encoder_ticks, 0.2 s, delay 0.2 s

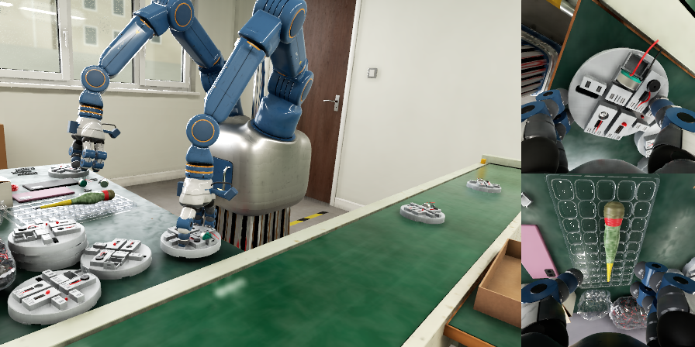R joints -34 62 -40 91 -139 -30 65, 569 -65 128, 22 12 -97, -6 99 11, 60, tips 0 -42 116, 15 40 117, -15 40 118. L joints 22 50 4 103 117 -26 69, 477 306 41, 10 7 -99, 84 53 12, 92, tips 0 60 116, 15 -55 117, -16 -55 117. Torso joints 192. Camera 929 907 360, -71 -66 -24, -69 72 8
1661,2754,1595,3086,462,1709,2791,60,0,-42,116,15,40,117,-15,40,118,2301,2618,2090,3220,3374,1755,2836,92,0,60,116,15,-55,117,-16,-55,117,192

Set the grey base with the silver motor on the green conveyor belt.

1647,2682,1603,3177,481,1776,2753,60,0,-42,116,15,40,117,-15,40,118,2333,2591,2118,3216,3402,1729,2783,77,0,45,117,15,-42,117,-15,-41,117,192
